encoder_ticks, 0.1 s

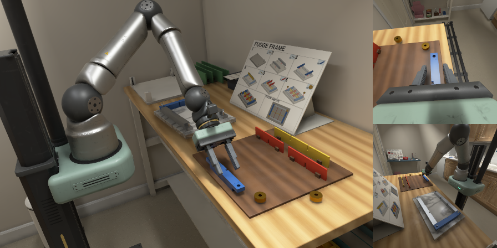R joints -34 55 -63 137 143 0 117, 352 -286 57, -2 -74 -67, -100 2 0, 42. Torso joints 543. Camera 32 -884 513, 31 85 -42, 91 -39 -12
1665,2676,1332,3610,3680,2049,3384,42,543

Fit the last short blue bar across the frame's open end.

1666,2681,1333,3610,3681,2053,3385,42,543
